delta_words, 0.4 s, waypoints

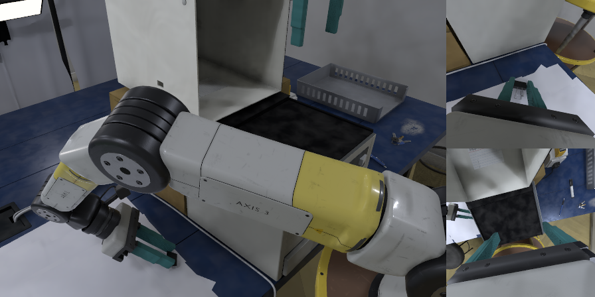R 190 244 786, 0 100 0, 72 0 69, 110. L -119 664 565, 74 67 5, 7 0 -100, 31. Camera 689, 0 56 83, 100 0 0

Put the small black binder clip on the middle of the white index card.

R right 46 away 32 tipaway 0 L right 19 up 75 near 7 ccw 14 close 31
